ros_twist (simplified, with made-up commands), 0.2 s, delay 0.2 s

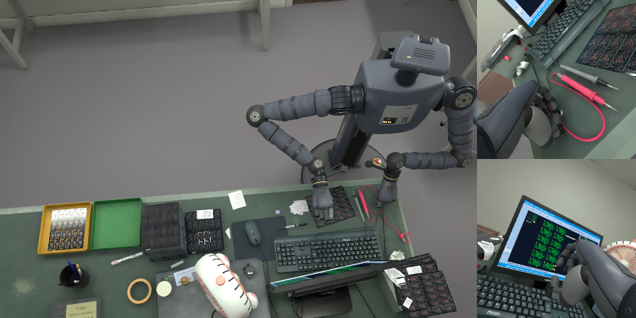R 471 -280 948, 68 20 -71, 73 -15 66, 10, tips 18 29 106, 18 64 108, 6 44 74, -10 40 66, -21 39 59. L 333 -20 761, 0 0 -100, -97 22 0, 1, tips 17 -35 106, 19 -57 108, 7 -45 62, -10 -43 56, -22 -41 51. Base. Camera 954 -620 2531, -44 0 -90, 5 100 -3

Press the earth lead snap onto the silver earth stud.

right_twist: {linear: {x: 0.000, y: 0.000, z: 0.000}, angular: {x: 0.00, y: 0.00, z: 0.00}}
right_gripper: {position: 0.010}
right_thumb: {thumb_x: 0.000, thumb_y: 0.000, thumb_z: 0.000}
right_index: {index_x: 0.000, index_y: 0.000, index_z: 0.000}
right_middle: {middle_x: 0.000, middle_y: 0.000, middle_z: 0.000}
right_ring: {ring_x: 0.000, ring_y: 0.000, ring_z: 0.000}
right_little: {little_x: 0.000, little_y: 0.000, little_z: 0.000}
left_twist: {linear: {x: 0.000, y: 0.000, z: 0.000}, angular: {x: 0.00, y: 0.00, z: 0.00}}
left_gripper: {position: 0.000}
left_thumb: {thumb_x: 0.000, thumb_y: 0.000, thumb_z: 0.000}
left_index: {index_x: 0.000, index_y: 0.000, index_z: 0.000}
left_middle: {middle_x: 0.000, middle_y: 0.000, middle_z: 0.000}
left_ring: {ring_x: 0.000, ring_y: 0.000, ring_z: 0.000}
left_little: {little_x: 0.000, little_y: 0.000, little_z: 0.000}
cmd_vel: {linear: {x: 0.000, y: 0.000}, angular: {z: 0.00}}
